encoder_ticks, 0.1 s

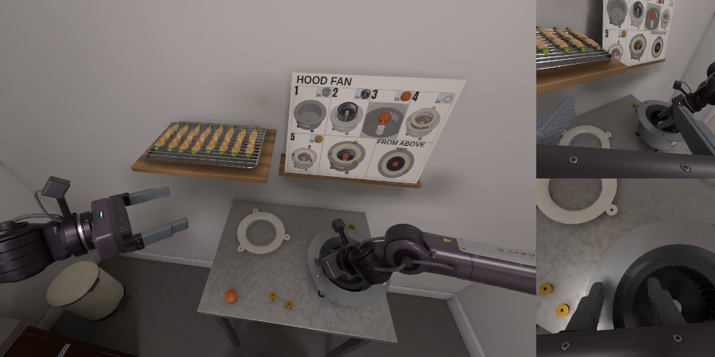R joints 72 66 -105 127 -38 -37 -76, 419 -173 170, 45 19 -87, 45 -89 4, 48. L joints -19 34 45 141 -71 18 -111, 393 194 447, 56 -80 -22, -79 -60 14, 110. Torso joints 921. Base. Head 0 44. Camera 135 0 776, 72 0 -70, 0 -100 0
2872,2804,857,3494,1613,1623,1184,48,1828,2439,2559,3649,1239,2251,788,110,921,0,0,2048,2051,2549

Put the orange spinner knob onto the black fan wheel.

2852,2720,817,3498,1732,1540,1063,55,1828,2439,2561,3650,1238,2252,791,110,921,0,0,2048,2051,2549
